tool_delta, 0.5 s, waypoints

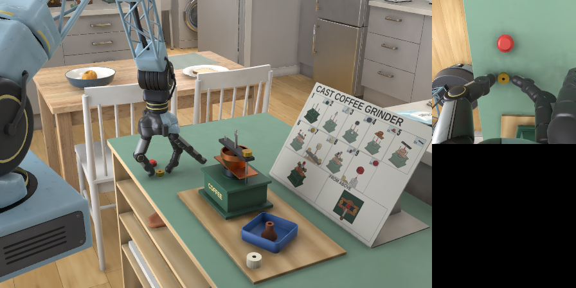R -162 633 1306, 0 100 0, 90 0 43, 31, tips 0 -29 176, 30 123 159, 0 26 178, -30 124 158. Camera 1445, 0 39 92, 100 0 0

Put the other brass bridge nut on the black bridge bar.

R499500505500500500475t500508500i500502499m500491500r500501500
